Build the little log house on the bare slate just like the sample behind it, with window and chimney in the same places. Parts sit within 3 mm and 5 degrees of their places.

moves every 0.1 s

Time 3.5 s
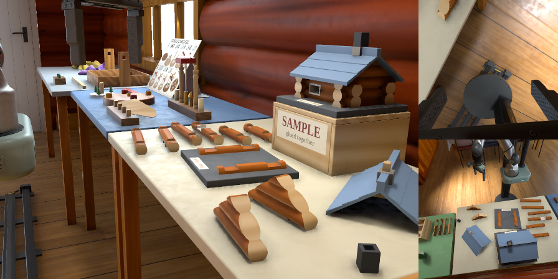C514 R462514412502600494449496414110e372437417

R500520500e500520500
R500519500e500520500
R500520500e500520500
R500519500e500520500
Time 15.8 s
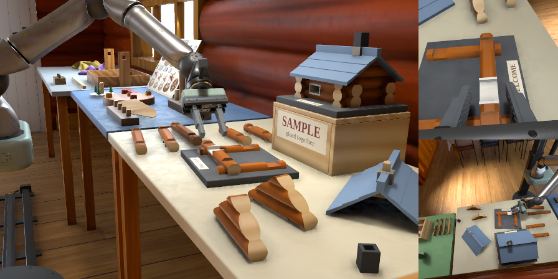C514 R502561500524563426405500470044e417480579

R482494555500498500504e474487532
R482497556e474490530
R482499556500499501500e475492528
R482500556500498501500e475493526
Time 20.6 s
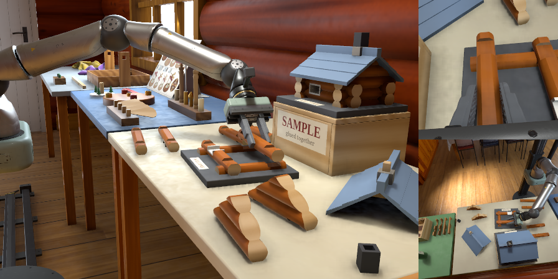C514 R530566493522564426404500471028e434503560

hold
R500501500
R500505500500500501500
R501509500
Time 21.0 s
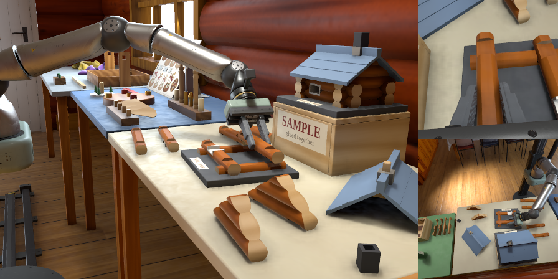C514 R530567493522564426404499471028e434504560

R501510500
R500509500
R500507500
R500505500
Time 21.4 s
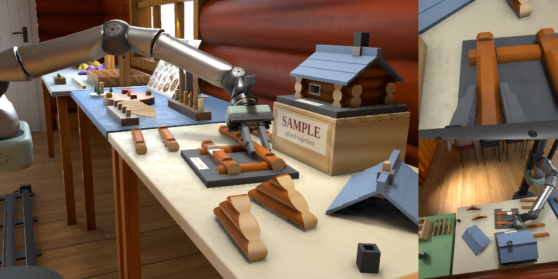C514 R531571493521564426404499471028e435506560

hold
R500501500500500501515
hold
R500500500500500500500
hold
R500499501
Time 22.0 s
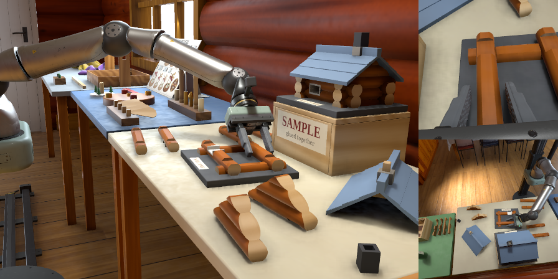C514 R530572493521564426404499471043e435507559

R500494500
R499487502
R496479509500499499500e493483512
R492474520500499498500
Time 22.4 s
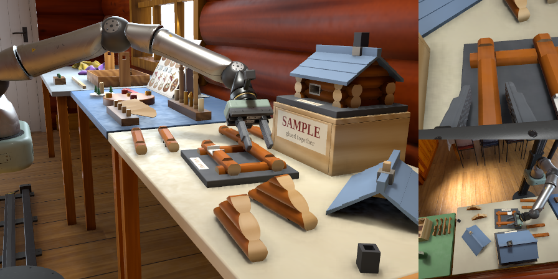C514 R530566494522564427404499471043e433503562

R489476537501499497500
R489484552501498496508
R495490560501497496500
R501495562501498496500
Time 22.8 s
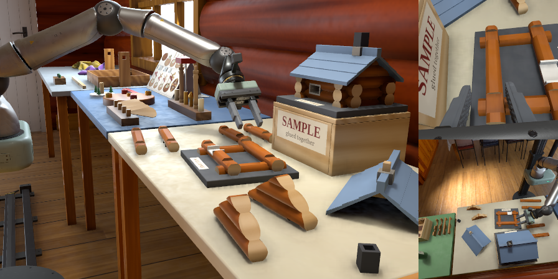C514 R526558516528564428406505467043e426492576

R508499562501498495500
R513501562501497495500
R517503559501497496500
R520505557501498496500
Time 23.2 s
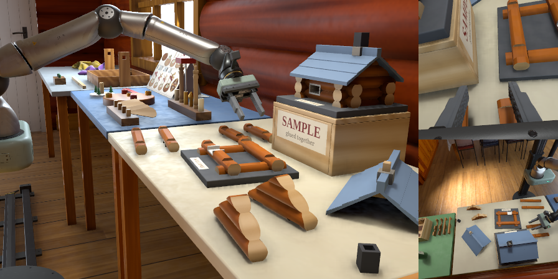C514 R530558540535563430407512464051e424496587

R520508548501498497500
R517509536501498498500
R511509521501499498500
R506509512
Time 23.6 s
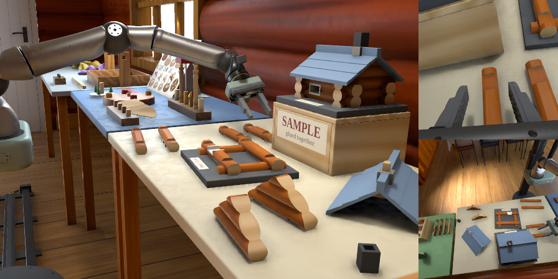C514 R538562559539562432409516462051e427508589

R503506505
hold
hold
hold
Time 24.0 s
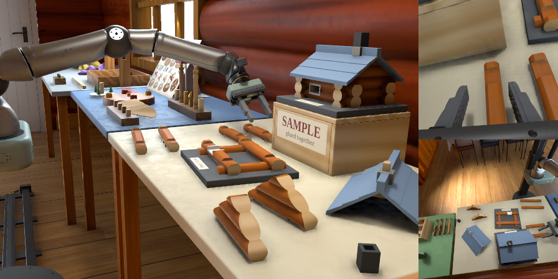C514 R539564561540562432409517462051e428510589

R500506500
R500512500500499499500
R500519500
R500522500
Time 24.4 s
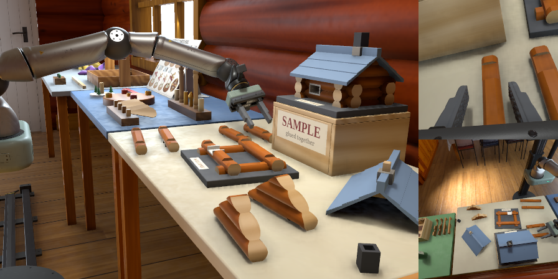C514 R539570561541562433409518461051e428511590

R500520500
R500512500
R500506500
R500502500500500500460
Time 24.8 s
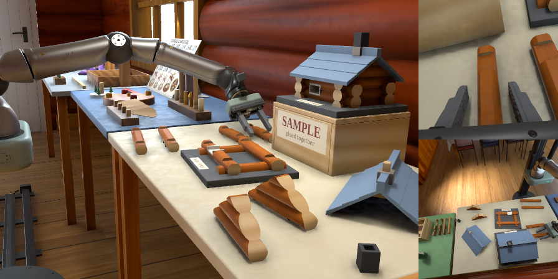C514 R539575561541562433409518461051e428515590

R500499500500500500460
R500499500500500500460
R500500500500500500490
R500499500500500500490
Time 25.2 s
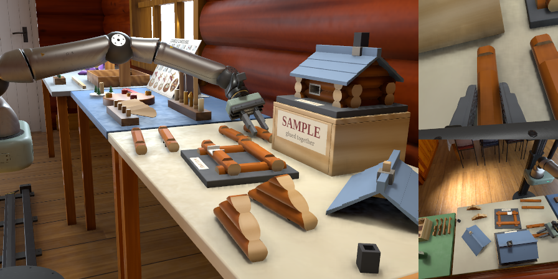C514 R539575561541562433409518461028e428515590

R500495500500500500490
R500489499500498500500
R496480496500493500500e488472508
R490474491500488500500e478454511
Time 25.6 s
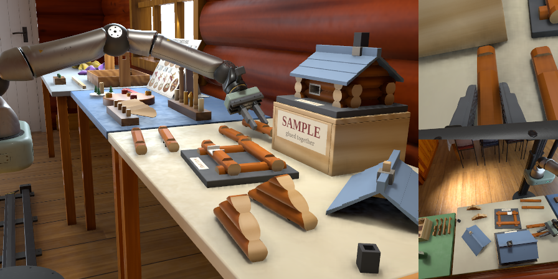C514 R538568559546561436413518455028e426509591

R483473484500483500500e472442507
R477477478501479501500e469439499
R474482475501477501500e470444490
R474487474500475501500
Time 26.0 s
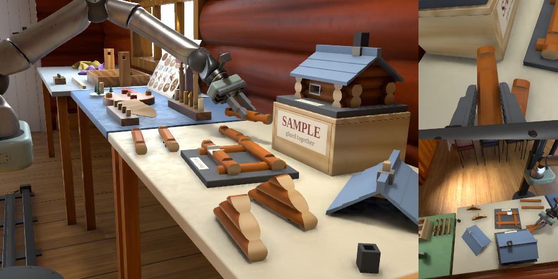C514 R528559550564562455432517429028e413483591

R476491473500474501500
R477493472501473501500
R479495471501473500500
R481497470501473500500
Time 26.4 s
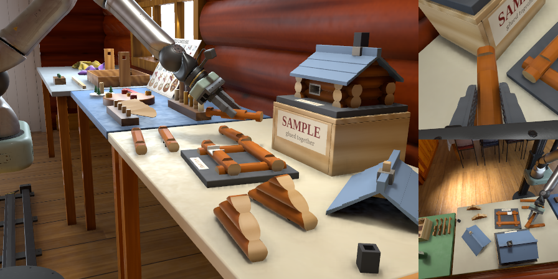C514 R518556537576562484466517407028e406466575

R484499468500473500500
R488499465500473500500
R493503463501473500500e509504449
R498506460501475500500
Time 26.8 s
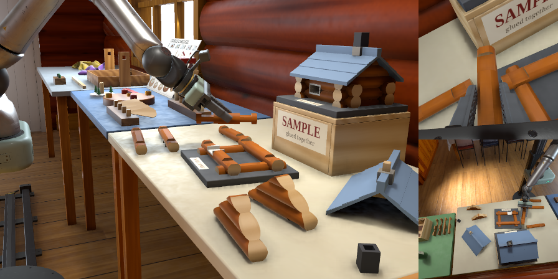C514 R513556522577562516506517402028e406462550

R502509463500479500500
R504510469500484500500
R503511480501490500500
R502511489501494499500
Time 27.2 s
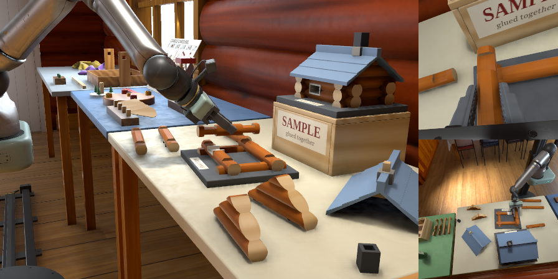C514 R514560511572562531526518405028e414471537

R501507496500497499500
hold
hold
R500500499
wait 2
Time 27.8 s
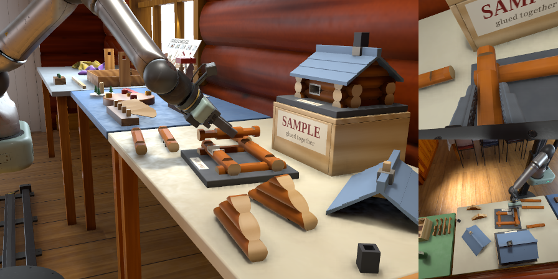C514 R514562510571562533529518406028e415472536

R501505500499500500500
R501509500
R501510500
R500508499
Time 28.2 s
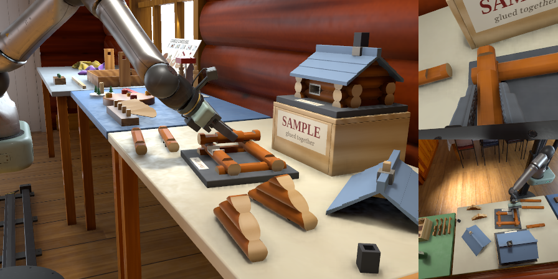C514 R515565510571562533529517406028e416474535

R500506500
R500505500
R500503500
R500501500500500500516
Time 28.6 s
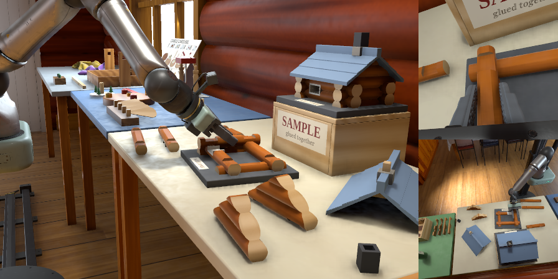C514 R515567510571562533529517406028e417475535

hold
hold
hold
R500499500
R500494500
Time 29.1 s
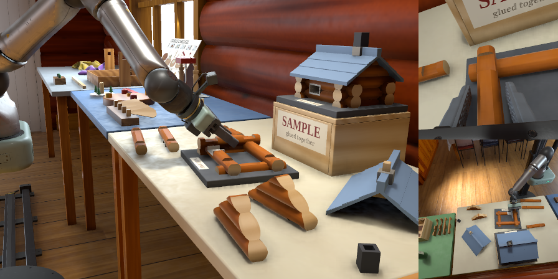C514 R515567510571562533529517406044e417475535

R500488501500501500500
R499482503499503500500
R499477505499507500500
R499476514498514500500
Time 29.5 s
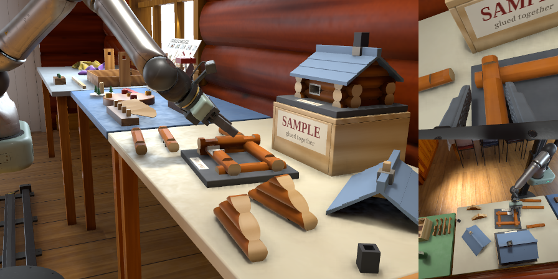C514 R514560511573562528523516404044e413470538

R499480524497520501500
R501485529497524502500
R504491529497527503508
R506495528497528503500
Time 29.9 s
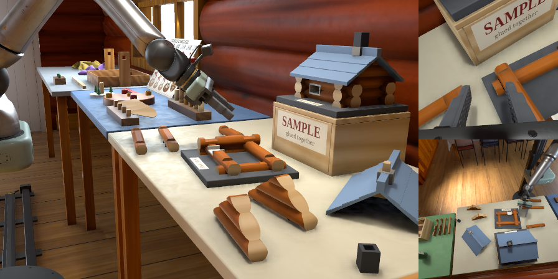C514 R515553522576565499488512401044e404461553

R507498528497528502500
R507501527497527502500
R507503527497528503500
R507505527498528503500
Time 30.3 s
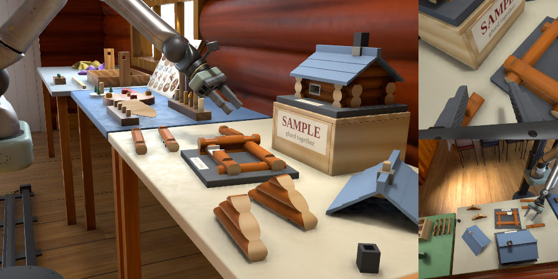C514 R518552534566567465448507415052e405463565

R507508529498527503500
R505511529496527502500
R503514529495526501500
R500517526496522500500
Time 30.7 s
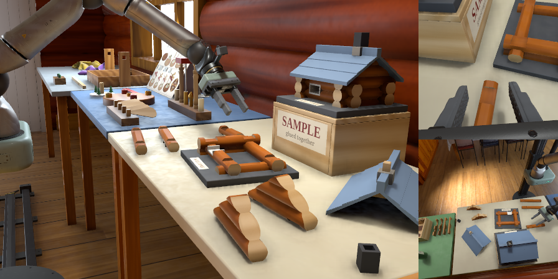C514 R520557547544566439418502442052e414476577

R498518519496518500500
R498516511497512500500
R499513505498507500500
hold
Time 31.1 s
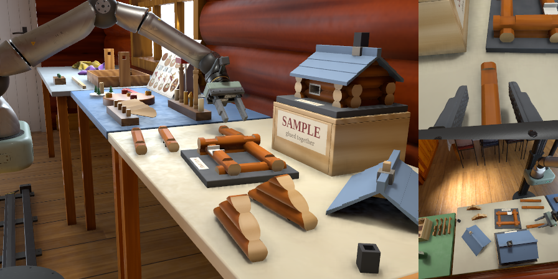C514 R520564553532564430409500459052e420488583

R500502500
hold
hold
R501506499
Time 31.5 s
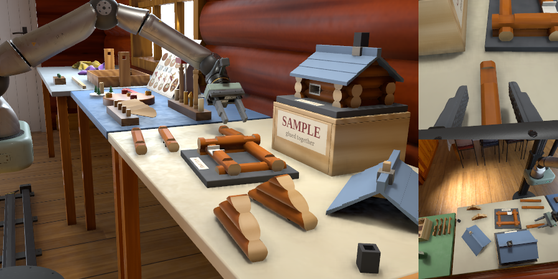C514 R519565553531563429408500460052e421488583

R501513499
R501520499
R500523500
R500520500
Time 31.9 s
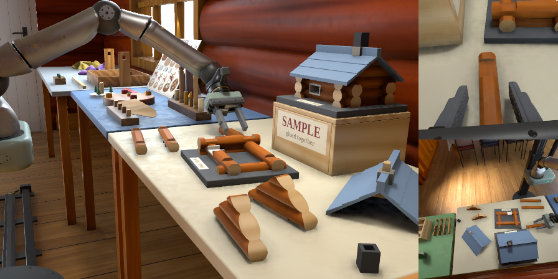C514 R520572553531563429408500460052e423493584

R500512500
R500505500
R500502500500500500460
R500500500500500500460
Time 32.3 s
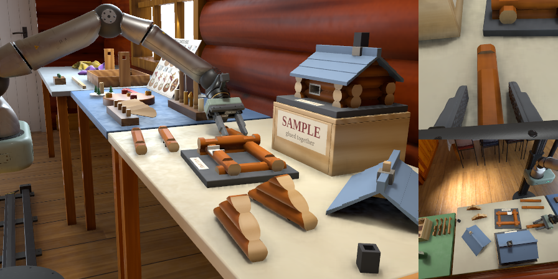C514 R520576553531563429408500460050e423495585

R500500500500500500460
R500500500500500500490
R500499500500500500490
R500494500500500500490
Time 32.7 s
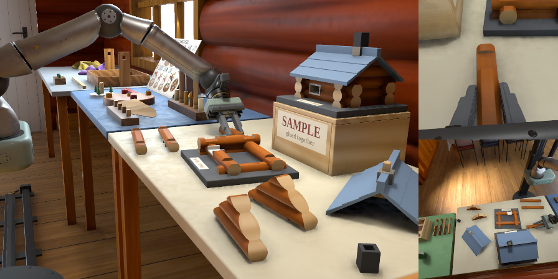C514 R520576553531563429408500460028e423495585

R500487500
R500478499500499500500
R501471497500497500500
R505472486500493500500
